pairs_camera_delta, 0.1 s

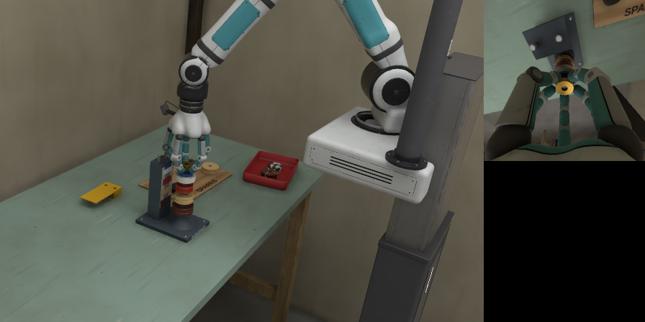R -143 8 1406, -12 91 41, 98 16 -8, 30, tips 0 -23 147, 22 -7 147, 14 19 147, -14 19 147, -23 -7 147. Camera 789, 12 -90 -41

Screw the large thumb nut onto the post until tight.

position x=+0 y=+0 z=+0 rotation rx=+0.0 ry=+0.5 rz=+0.1 grip=-16 thumb thumb_x=+0 thumb_y=+1 thumb_z=+0 index index_x=-5 index_y=+2 index_z=+0 middle middle_x=+0 middle_y=-1 middle_z=+0 ring ring_x=+3 ring_y=-5 ring_z=+0 little little_x=+5 little_y=+2 little_z=+0
